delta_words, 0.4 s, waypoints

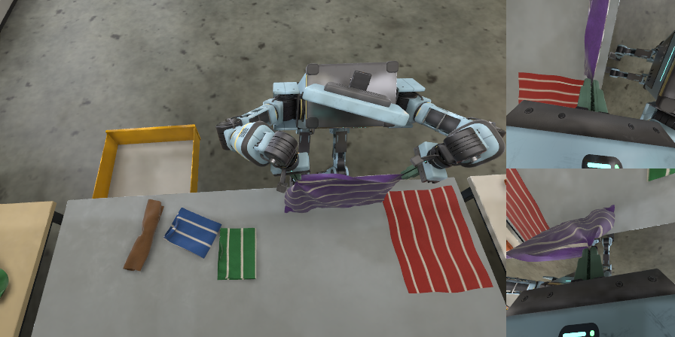R 102 836 387, 29 95 5, -96 29 3, 2. L 452 838 385, -27 96 6, 1 -6 100, 3. Base. Camera 2000, -4 89 45, 100 5 0

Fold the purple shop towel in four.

R right 0 close 2 L right 0 open 2 B500500500
